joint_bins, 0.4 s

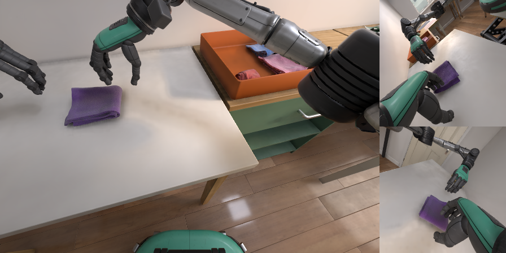R joints 111 7 -75 68 117 -66 -44, 547 175 881, -5 21 -98, -18 96 21, 44, tips 15 18 125, 21 76 125, 4 76 125, -12 77 122, -27 79 109. L joints -29 96 66 91 129 -90 -65, 493 394 890, 0 0 -100, -23 97 0, 66, tips 15 -6 124, 21 -88 125, 4 -88 125, -12 -88 121, -27 -88 110. Torso joints 82. Base. Head 0 32. Camera 245 0 1088, 60 0 -80, 0 -100 0

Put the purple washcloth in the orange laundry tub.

118 110 126 111 126 134 114 117 128 128 128 128 128 128 128 128 128 128 128 128 128 128 128 128 128 128 128 128 128 128 175 128 128 128 128 128 128 128 128 128 128 128 128 128 128 128 128 128 128 128 128 128
